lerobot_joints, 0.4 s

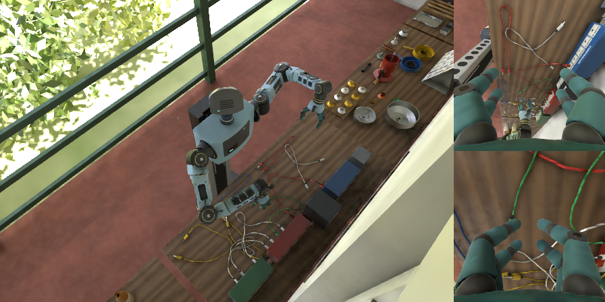R joints 48 34 -73 116 55 -94 81, 363 -70 886, 1 3 -100, 99 -11 1, 23, tips 19 -20 131, 19 20 131, -19 19 131, -19 -19 131. L joints 97 109 -76 121 114 -103 -152, 302 409 1137, 4 -26 -96, 98 17 0, 88, tips 19 52 131, 19 -52 131, -19 -52 131, -19 52 131. Torso joints 758. Base. Camera 780 -662 2594, -40 35 -85, 71 70 -5
{"right_j1.pos": 48.0, "right_j2.pos": 33.7, "right_j3.pos": -73.4, "right_j4.pos": 115.5, "right_j5.pos": 55.4, "right_j6.pos": -94.2, "right_j7.pos": 80.7, "right_grip.pos": 21, "right_thumb_x.pos": 18.7, "right_thumb_y.pos": -19.6, "right_thumb_z.pos": 131.1, "right_index_x.pos": 18.6, "right_index_y.pos": 19.6, "right_index_z.pos": 131.1, "right_middle_x.pos": -18.6, "right_middle_y.pos": 19.2, "right_middle_z.pos": 131.2, "right_ring_x.pos": -18.6, "right_ring_y.pos": -19.4, "right_ring_z.pos": 131.2, "left_j1.pos": 97.4, "left_j2.pos": 109.1, "left_j3.pos": -75.6, "left_j4.pos": 121.3, "left_j5.pos": 113.7, "left_j6.pos": -102.8, "left_j7.pos": -152.5, "left_grip.pos": 79, "left_thumb_x.pos": 18.5, "left_thumb_y.pos": 52.3, "left_thumb_z.pos": 130.8, "left_index_x.pos": 18.6, "left_index_y.pos": -52.2, "left_index_z.pos": 131.0, "left_middle_x.pos": -18.6, "left_middle_y.pos": -52.3, "left_middle_z.pos": 131.3, "left_ring_x.pos": -18.6, "left_ring_y.pos": 52.4, "left_ring_z.pos": 131.0, "t1.pos": 757.6, "forward.pos": 0.0, "left.pos": 0.0, "turn_left.pos": 0.0}

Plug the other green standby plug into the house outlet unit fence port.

{"right_j1.pos": 40.8, "right_j2.pos": 30.8, "right_j3.pos": -75.6, "right_j4.pos": 116.3, "right_j5.pos": 46.5, "right_j6.pos": -93.3, "right_j7.pos": 102.7, "right_grip.pos": 20, "right_thumb_x.pos": 19.0, "right_thumb_y.pos": -19.7, "right_thumb_z.pos": 131.2, "right_index_x.pos": 18.6, "right_index_y.pos": 19.5, "right_index_z.pos": 131.2, "right_middle_x.pos": -18.6, "right_middle_y.pos": 19.1, "right_middle_z.pos": 131.2, "right_ring_x.pos": -18.6, "right_ring_y.pos": -19.4, "right_ring_z.pos": 131.3, "left_j1.pos": 97.4, "left_j2.pos": 109.0, "left_j3.pos": -75.6, "left_j4.pos": 121.3, "left_j5.pos": 113.7, "left_j6.pos": -102.8, "left_j7.pos": -152.4, "left_grip.pos": 79, "left_thumb_x.pos": 18.5, "left_thumb_y.pos": 51.9, "left_thumb_z.pos": 131.6, "left_index_x.pos": 18.6, "left_index_y.pos": -52.2, "left_index_z.pos": 131.0, "left_middle_x.pos": -18.6, "left_middle_y.pos": -52.2, "left_middle_z.pos": 131.3, "left_ring_x.pos": -18.6, "left_ring_y.pos": 52.2, "left_ring_z.pos": 131.1, "t1.pos": 757.4, "forward.pos": 0.0, "left.pos": 0.0, "turn_left.pos": 0.0}
